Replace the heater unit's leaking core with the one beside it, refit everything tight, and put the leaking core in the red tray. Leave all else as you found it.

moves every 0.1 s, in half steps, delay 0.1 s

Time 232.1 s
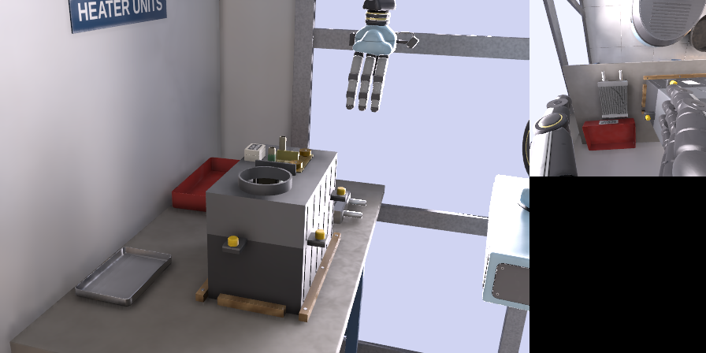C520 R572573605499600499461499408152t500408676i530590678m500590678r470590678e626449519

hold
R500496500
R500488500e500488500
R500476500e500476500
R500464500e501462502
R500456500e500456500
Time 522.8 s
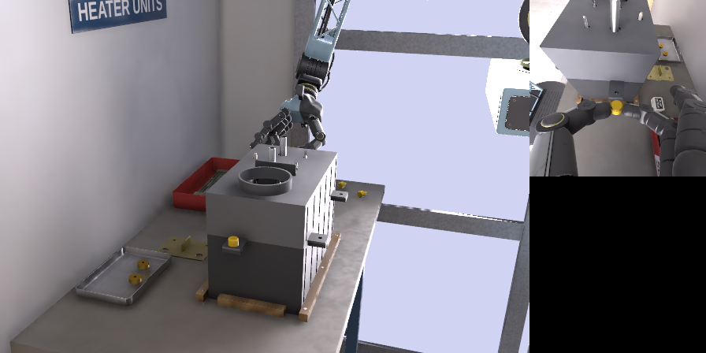C520 R523611601477566429405499530014t500479658i530595676m500516660r470594677e573460613

Ri500505498r500505498
R499500498498500501500i500506497r500506497
R496502491494500502500i500505498r500505497
R494504481491500504500
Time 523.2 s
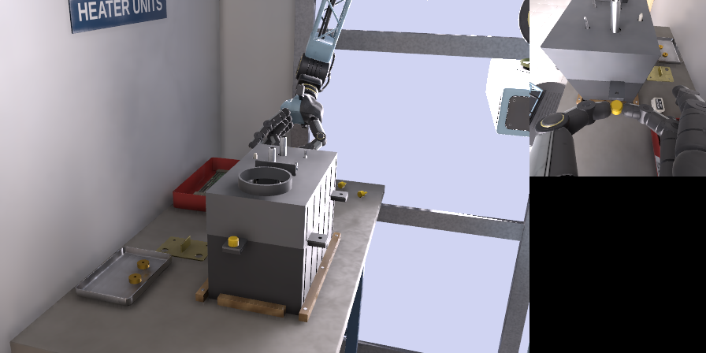C520 R523611600476565428405499530014t500478658i530599674m500516661r470599674e573461613

R490506465485500506500
R486508454479500506500
R486514454477500507500
R490518463481500506500t500504498i500500499m500494497r500501500
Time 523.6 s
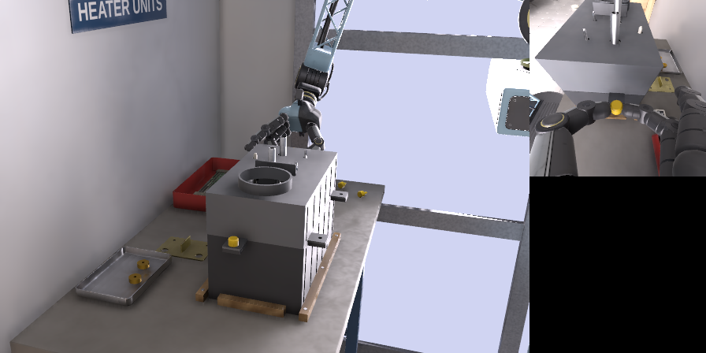C520 R520612593474556421405499530014t500478658i530602673m500516661r470601673e573466616

R493522477i500499500m500495497r500500501
R498524490496500501500i500500499
R499524498i500501500r500499500
R501524502r500500499
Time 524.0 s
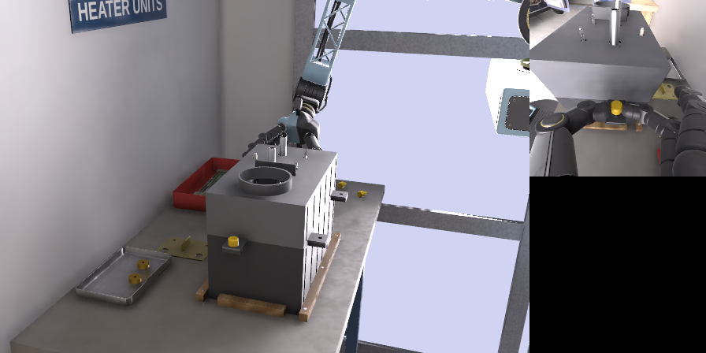C520 R519616589473550418405499530014t500478658i530601673m500516660r470602673e572474620

R500522500
R499518498
R500508500
hold
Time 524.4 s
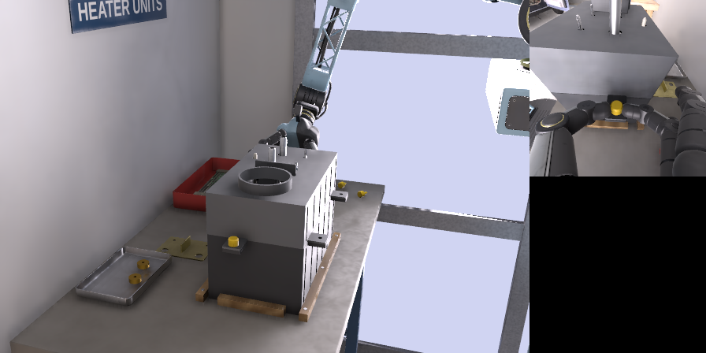C520 R519619589473550417405499530014t500478658i530602673m500516660r470602672e572478621

R500504500i500498501m500493497r500498501
Rt500505498i500496502r500496502
Ri500496502m500491496r500495503
Rt500503499i500499501m500495498r500499501
Rt500501500i500502499m500499500r500503499
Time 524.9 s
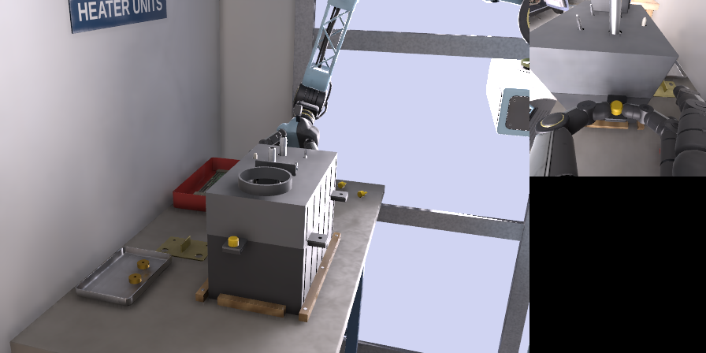C520 R519620589473550418405499530014t500479658i530599674m500516660r470599674e572477621

Rt500499500m500501500r500503498
Ri500502499
Rt500498500m500501499
Rt500498500
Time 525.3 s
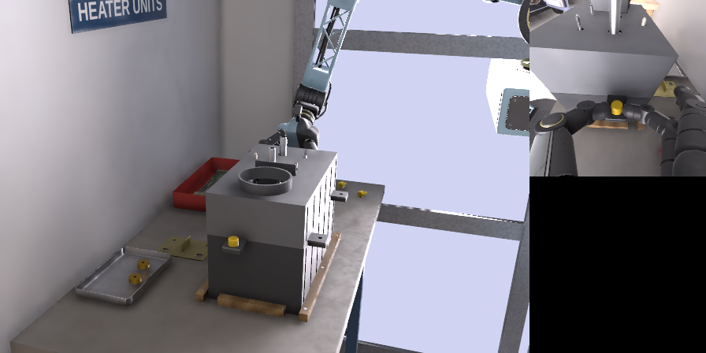C520 R519620589473550418405499530016t500478657i530601674m500518661r470601673e572477621

Rt500494501m500504500
Rt500490502i500511493m500509500r500511494
Rt500490502i500515490m500508500r500514492
Rt500491502i500515489m500504500r500514491
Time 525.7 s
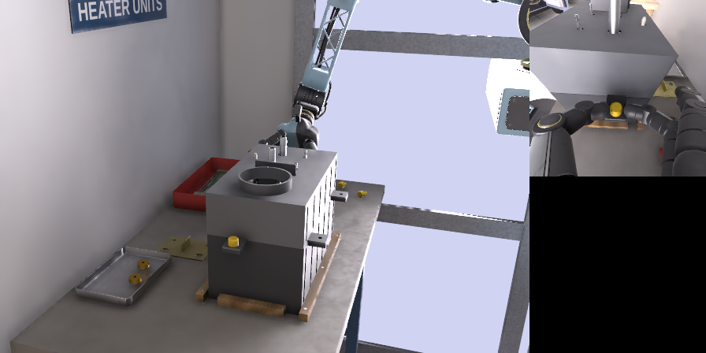C520 R519620589473550418405499530023t500475657i530604672m500522660r470603672e572478621

Rt500492502i500513490r500512491
Ri500509493r500510492
R502496499t500500501i500506495
R502484499t500505500r500504497e500486494
